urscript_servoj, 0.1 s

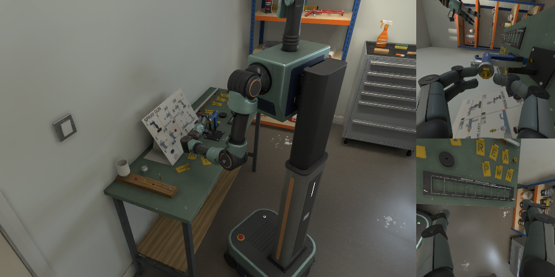R joints 7 41 123 28 -97 73, 509 -390 264, 48 -16 -86, 46 -79 40, 126, tips 0 -75 146, 12 74 147, -12 74 147. L joints -4 7 84 103 -69 -99, 478 71 165, 39 -92 3, -3 -4 -100, 23, tips 0 21 129, 12 -19 131, -12 -19 131. Torso joints 792. Base. Camera -547 962 979, 62 -54 -57, -67 -74 -3
servoj([0.1208, 0.7080, 2.1425, 0.4941, -1.6917, 1.2767]) # right
rq_move(0) # right
set_thumb([0.000, -0.075, 0.146]) # right
set_index([0.012, 0.074, 0.147]) # right
set_middle([-0.012, 0.074, 0.147]) # right
servoj([-0.0633, 0.1280, 1.4615, 1.8002, -1.1987, -1.7249]) # left
rq_move(209) # left
set_thumb([0.000, 0.021, 0.129]) # left
set_index([0.012, -0.019, 0.131]) # left
set_middle([-0.012, -0.019, 0.131]) # left
set_torso([0.792])
set_base([0.000, 0.000, 0.0000])

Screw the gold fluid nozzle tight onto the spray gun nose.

servoj([-0.0735, 0.1236, 1.4565, 1.8138, -1.1860, -1.2561]) # left
rq_move(208) # left
set_middle([-0.012, -0.020, 0.131]) # left
set_base([0.000, 0.000, -0.0001])
